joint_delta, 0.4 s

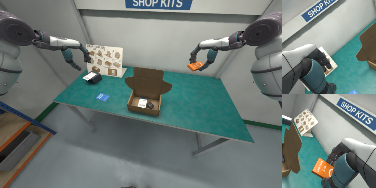R joints 60 56 -13 118 67 -82 10, 680 -324 1170, 16 7 -99, 89 43 17, 44, tips 21 21 153, 30 86 154, 6 86 154. L joints 62 62 -18 118 70 -76 13, 677 331 1175, 16 -6 -98, -89 42 -18, 48, tips 21 -24 153, 30 -92 155, 6 -92 155. Torso joints 492. Base. Head 0 48. Camera 187 -1 1456, 67 0 -74, 0 -100 0

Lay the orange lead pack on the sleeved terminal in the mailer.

R500500500498500501498485t501513498i500492498m500494498 L501499499500499500500500t500500500i500499499m500500500 B473563427 E500499
